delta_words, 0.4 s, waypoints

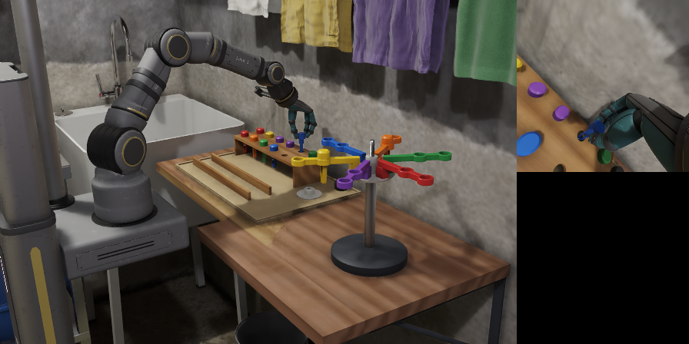R 104 504 1681, 0 100 0, 87 0 50, 18, tips 12 24 105, 17 55 106, 3 54 105. Base. Camera 632, -1 34 94, 100 3 0

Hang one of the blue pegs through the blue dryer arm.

R right 23 up 62 near 60 tipaway 0 close 15t502520494i500484495m500495498 B500500500
